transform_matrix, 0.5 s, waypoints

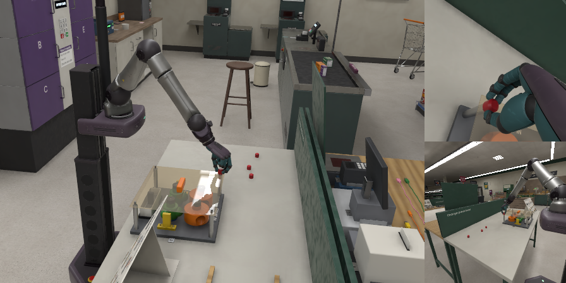R 586 -222 146, -1 0 -100, 99 -17 -1, 15, tips 15 30 125, 24 59 125, 6 60 125, -10 43 56, -22 42 51. Base. Camera 722 -1766 964, -10 91 -40, 99 13 4
matrix: 0.166 0.986 -0.008 0.586 0.986 -0.166 -0.004 -0.222 -0.006 -0.007 -1.000 0.146; gripper: 0.015; thumb: 0.015 0.030 0.125; index: 0.024 0.059 0.125; middle: 0.006 0.060 0.125; ring: -0.010 0.043 0.056; little: -0.022 0.042 0.051
base: 0.000 0.000 0.000

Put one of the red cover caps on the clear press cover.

matrix: 0.161 0.987 -0.010 0.589 0.987 -0.161 -0.004 -0.217 -0.005 -0.009 -1.000 0.150; gripper: 0.046; thumb: 0.015 0.017 0.125; index: 0.023 0.077 0.125; middle: 0.006 0.078 0.125; ring: -0.010 0.041 0.060; little: -0.022 0.041 0.054
